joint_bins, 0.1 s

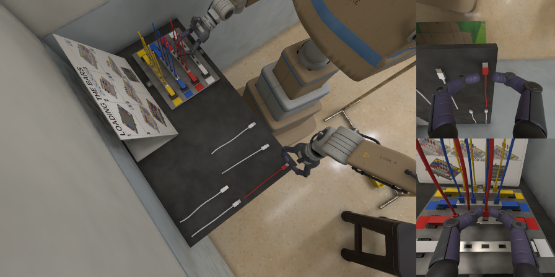R joints -6 7 -5 102 -6 -29 96, 498 -242 68, 90 15 -42, 17 -99 1, 7, tips 0 -11 145, 0 12 146. L joints 83 56 -120 123 -56 -35 72, 306 347 30, 22 5 -97, -21 98 0, 19, tips 0 18 130, 0 -17 131. Torso joints 532. Base. Camera 629 321 860, -11 -22 -97, -91 42 0

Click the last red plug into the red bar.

128 128 128 128 128 128 128 0 128 128 128 128 128 128 128 128 128 128 128 128 128 38 128 128 128 128 128 128 128 128 128 128
